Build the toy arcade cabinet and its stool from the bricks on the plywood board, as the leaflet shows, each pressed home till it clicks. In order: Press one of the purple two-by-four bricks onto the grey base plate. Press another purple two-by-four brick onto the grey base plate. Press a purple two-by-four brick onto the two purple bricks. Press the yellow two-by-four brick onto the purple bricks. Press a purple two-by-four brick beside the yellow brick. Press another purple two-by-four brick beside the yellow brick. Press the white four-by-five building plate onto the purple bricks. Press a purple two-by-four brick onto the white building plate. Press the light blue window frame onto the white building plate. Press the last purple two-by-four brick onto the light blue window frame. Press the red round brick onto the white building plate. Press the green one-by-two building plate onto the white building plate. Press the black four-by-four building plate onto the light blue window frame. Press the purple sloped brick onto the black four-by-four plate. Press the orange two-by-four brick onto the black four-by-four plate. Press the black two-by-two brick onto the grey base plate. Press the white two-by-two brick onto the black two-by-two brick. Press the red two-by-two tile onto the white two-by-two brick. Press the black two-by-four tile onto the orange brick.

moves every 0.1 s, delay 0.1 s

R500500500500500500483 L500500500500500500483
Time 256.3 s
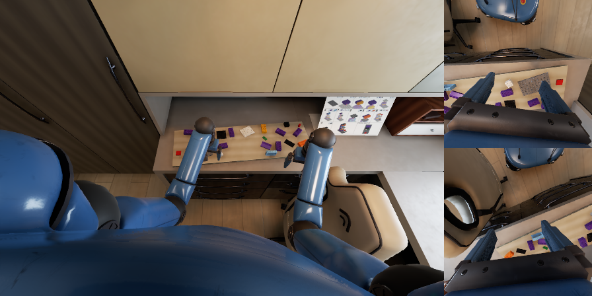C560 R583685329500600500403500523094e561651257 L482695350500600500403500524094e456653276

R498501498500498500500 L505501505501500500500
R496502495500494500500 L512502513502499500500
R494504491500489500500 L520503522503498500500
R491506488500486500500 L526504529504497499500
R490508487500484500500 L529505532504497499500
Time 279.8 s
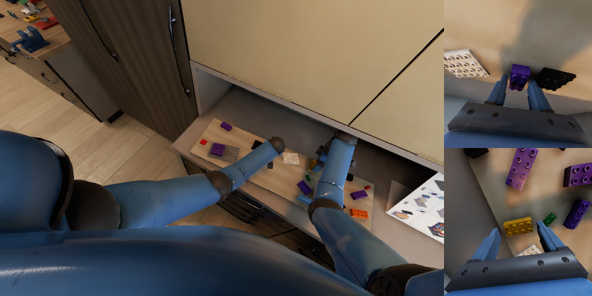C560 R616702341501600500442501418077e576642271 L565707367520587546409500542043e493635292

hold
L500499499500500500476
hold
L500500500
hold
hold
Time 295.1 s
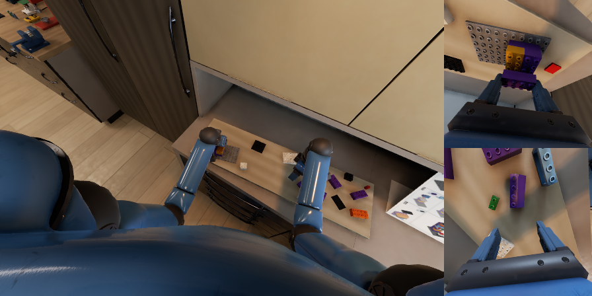C560 R592699325500600500426500433076e562653251 L494692371514587548404500529062e455654270

R543501471499508500500
R540501473499507499500
R532501479500506499500
R522501485500504499500
R511500492
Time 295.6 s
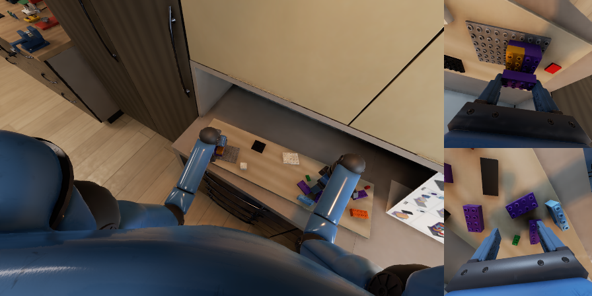C560 R611699312499600500418500443076e565653248 L494692371514587548404500529062e455654270

R503500498
hold
hold
L500502500
L500505500
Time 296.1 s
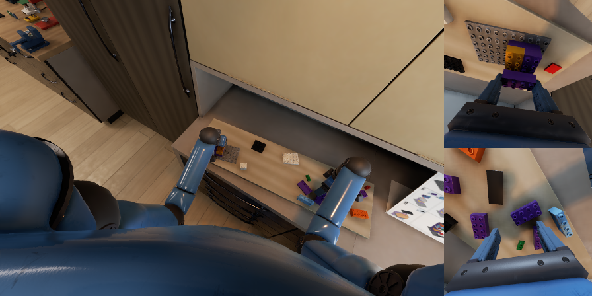C560 R614700310500600500417500444076e566653247 L494692371514587548404500529062e455654270

L499505500
L499504500501500499500
L500504500
L500504500500500500500
L500505500
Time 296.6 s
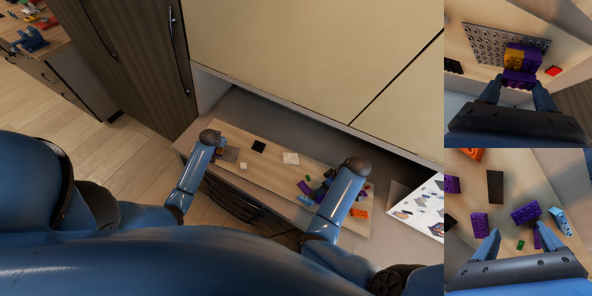C560 R614700310500600500417500444076e566653247 L494695371515586549404500529062e454654269

L499509499498500501500
L498514499497500501500
L498519499496500501500
L498517499
L500501502500500500500
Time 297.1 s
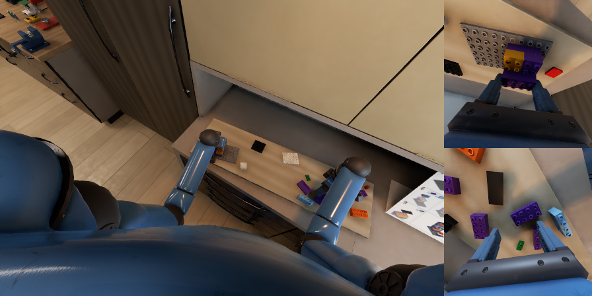C560 R614700310500600500417500444076e566653248 L494696371514586548404500529062e454654270

hold
hold
hold
hold
R513501499500503500500 L500499501
R527501497500506500500 L500498501500500500511
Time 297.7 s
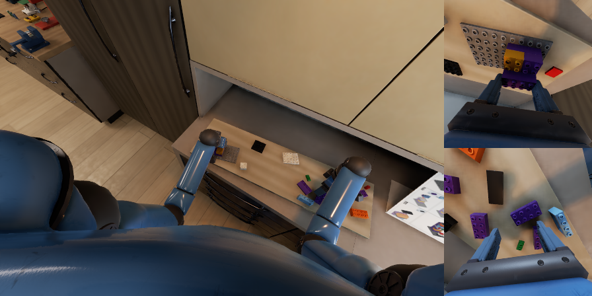C560 R614699310500600500417500444076e566653247 L494696371514586548404500529062e454654270

R540501495500508500500
R548502494500509500500
R551502493500510500500
R551502492500511499500
R550502493500511499500
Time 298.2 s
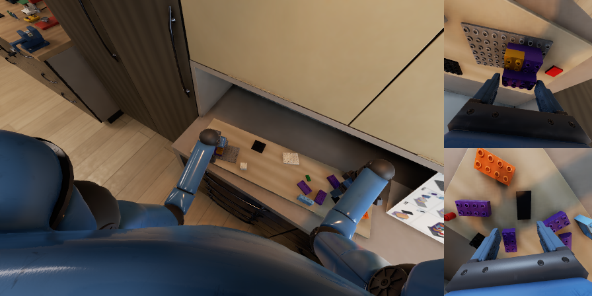C560 R635701307499600500409500458076e578649253 L494695371514586548404500529073e454654270

R547501494500510499500 L500498499500500500504
R538501495500508499500 L500488495
R528501496500506500500 L501478489
R515500498 L503481473
L504490457
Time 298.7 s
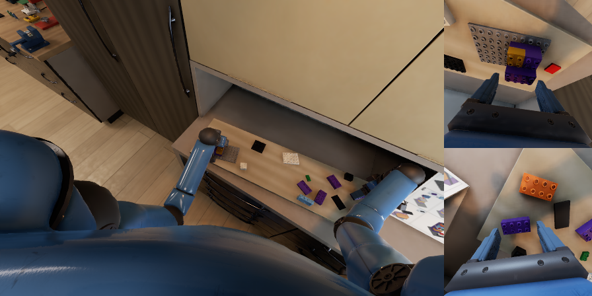C560 R659702304499600500403500474076e594641258 L494689367514586548404500528077e453655266

R499499500500500499500 L504495450
L504496449
L504496450
L505497450
R500500500 L506498450
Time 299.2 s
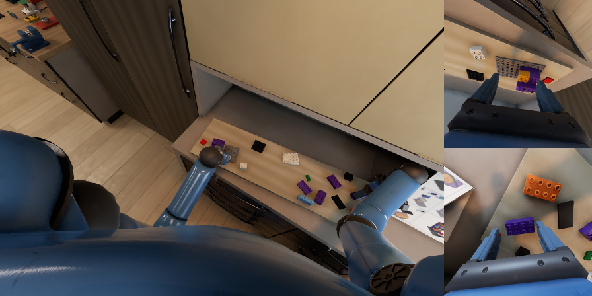C560 R659702304500600500403500474076e594641258 L497686340514586549404500528077e442655247

L505499453
L503504462
L502508474
L502506487
hold
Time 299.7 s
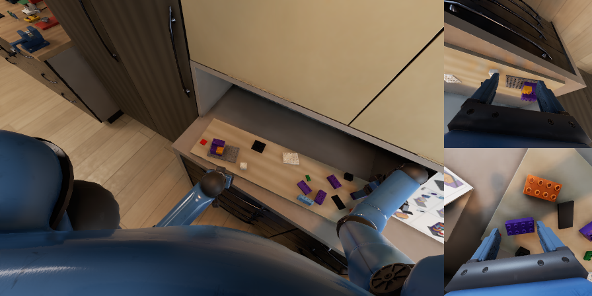C560 R659702304500600500403500474076e594641259 L499687320514586549404500528077e431653241

hold
L500500500
R499501500
R498506500500502500500
R496512500500503500500
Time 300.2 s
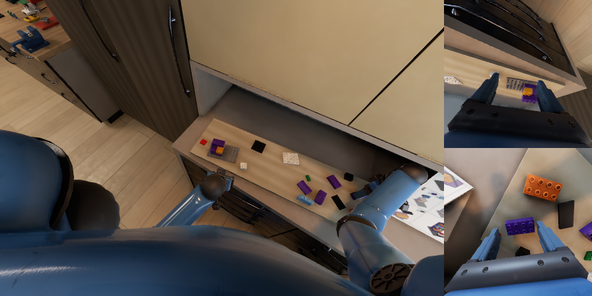C560 R659702304500600500403500475076e593641258 L499688320514586548404500529077e431653241

R497515500500502500500
R499514500
R500508500
hold
hold
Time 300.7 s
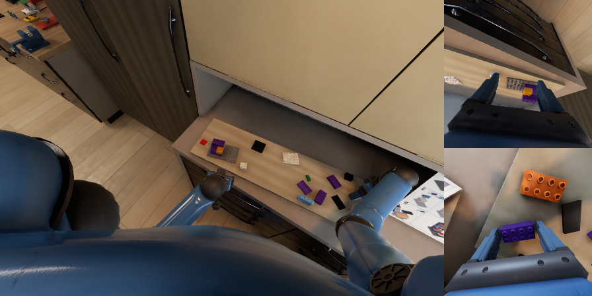C560 R658708304500600500403500477076e593641258 L499688320514586548404500529077e431653240

R500500499500500500475
hold
R500500500
hold
hold
hold
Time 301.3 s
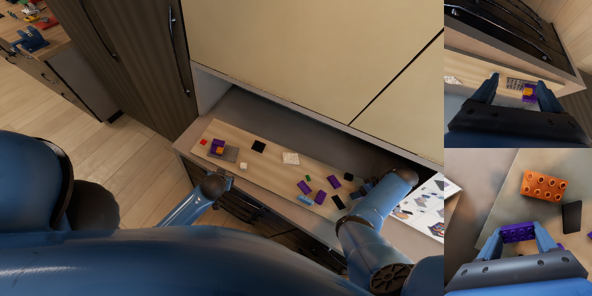C560 R658708304500600500403500477062e593641258 L499688320514586548404500529077e431653240

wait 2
R496486501
R489475504500501500500
R472478509500503500500
R456487514500504500500
R449493517500504500500
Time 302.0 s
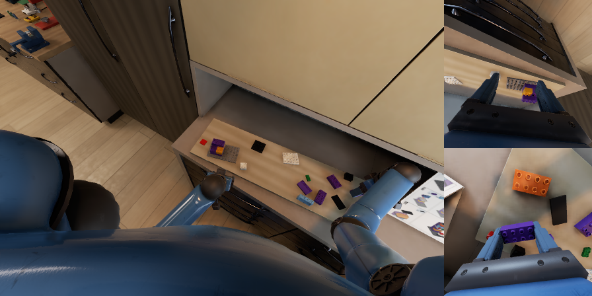C560 R652701306501600500402501479062e588644257 L499688320514586548404500529077e431653241

R448496517500505501500
R448496517500505501500
R448496517500505501500
R448496517500504501500
R448496517500504501500
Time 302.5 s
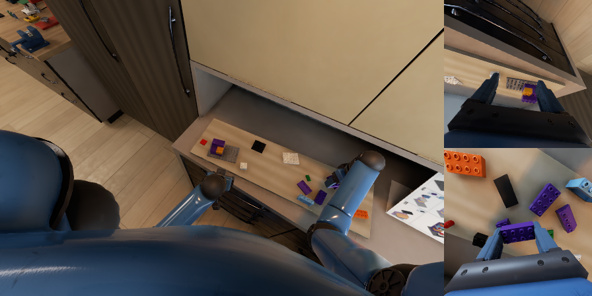C560 R624698315501600500401501488062e573650254 L499688320514586548404500529077e431653240

R448496518500505500500
R448496517500505500500
R449496517500504501500
R449496517500504501500
R448496517500505501500
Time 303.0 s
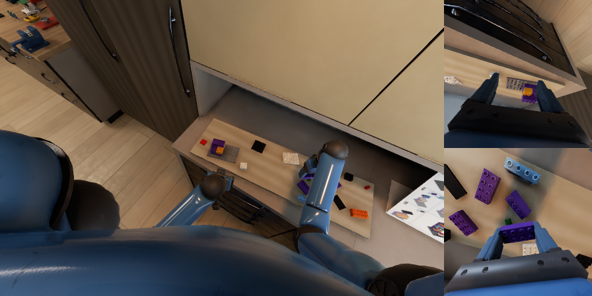C560 R596696325501600500400501496062e564652253 L499688320514586548404500529077e431653241

R448496518501505501500
R449496518501504501500
R449495518500504501500
R449495517500505500500
R449495517500505500500
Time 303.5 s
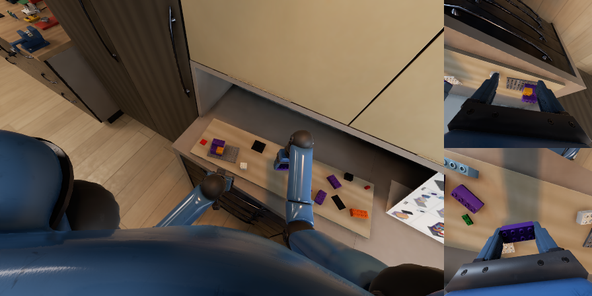C560 R564693336501600500400501506062e555651259 L499688320514586548404500529077e431653241

R448496517500504501500
R449495518500504501500
R449496517500504501500
R449496517501505501500
R448495517501505500500
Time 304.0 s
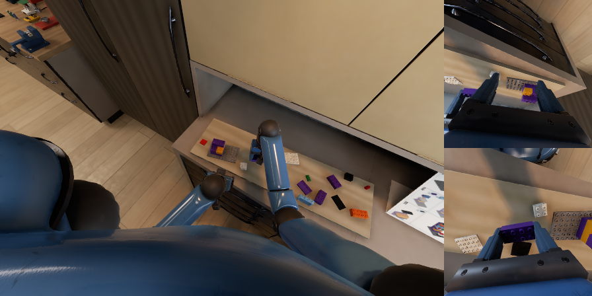C560 R536691345500600499401500515062e546647269 L499688320514586548404500529077e431653240

R449495517500504500500
R449495518500504501500
R449495518500504501500
R449495517500504500500
R450497516501504500500
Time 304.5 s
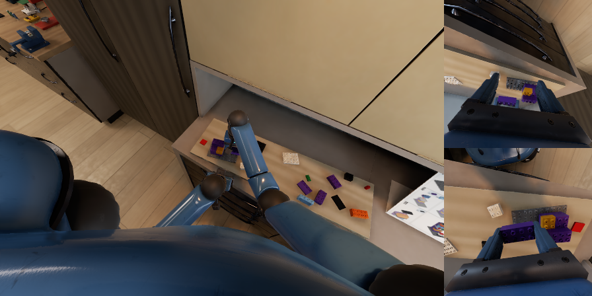C560 R508689355501600499403501523062e533637282 L499688320514586548404500529077e431653240

R459502513501504501500
R471506510500503501500
R485505505
hold
hold
